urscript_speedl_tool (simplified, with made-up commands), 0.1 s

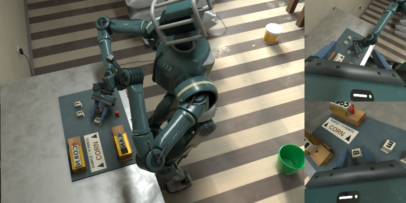R -265 1176 818, -34 63 -70, -90 0 43, 42. L -176 881 794, -54 66 52, 77 13 63, 110. Base. Camera 1231, 0 79 61, 100 0 0

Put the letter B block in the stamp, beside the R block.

right: speedl(in_tool([-0.022, -0.002, 0.034, 0.00, 0.00, 0.00]), a=5)
right: rq_move(158)
left: speedl(in_tool([0.000, 0.000, 0.000, 0.00, 0.00, 0.00]), a=5)
left: rq_move(0)
set_base([0.000, 0.000, 0.00])
